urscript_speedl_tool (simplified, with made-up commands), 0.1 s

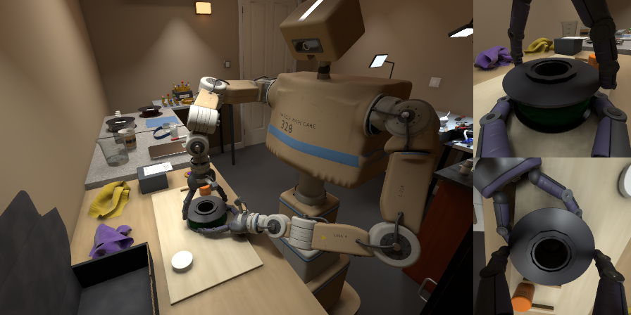R -120 482 598, 1 100 0, -83 1 -56, 126, tips 0 -77 145, 0 73 146. L -99 521 588, -87 24 44, 45 0 89, 115, tips 0 68 147, 0 -64 147. Base. Camera 542, -1 45 90, 100 3 0

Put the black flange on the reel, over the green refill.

right: speedl(in_tool([-0.003, -0.003, -0.011, 0.00, 0.00, 0.00]), a=5)
right: rq_move(0)
right: set_thumb([0.000, -0.021, -0.012])
right: set_index([0.000, 0.021, -0.011])
left: speedl(in_tool([0.000, 0.000, 0.000, 0.00, 0.00, 0.00]), a=5)
left: rq_move(52)
left: set_thumb([0.000, 0.000, 0.000])
left: set_index([0.000, 0.000, 0.000])
set_base([0.000, 0.000, 0.00])
